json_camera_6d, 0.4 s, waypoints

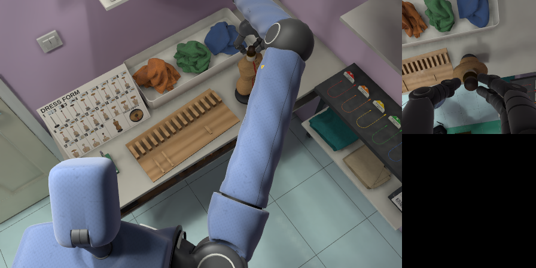R 206 -354 1646, 6 45 89, 95 -31 9, 33, tips 0 -29 177, 15 27 178, -15 28 178. Base. Camera 1668, -5 -45 -89
{"arm": {"position": [0.206, -0.354, 1.646], "rotation": [-0.319, -0.839, 0.440, 0.946, -0.310, 0.095], "gripper": 0.033, "thumb": [0.000, -0.029, 0.177], "index": [0.015, 0.027, 0.178], "middle": [-0.015, 0.028, 0.178]}, "base": [0.000, 0.000, 0.000]}

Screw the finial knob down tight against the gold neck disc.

{"arm": {"position": [0.206, -0.355, 1.646], "rotation": [-0.151, -0.880, 0.450, 0.987, -0.160, 0.018], "gripper": 0.026, "thumb": [0.000, -0.022, 0.175], "index": [0.015, 0.023, 0.177], "middle": [-0.015, 0.023, 0.177]}, "base": [0.000, 0.000, 0.000]}
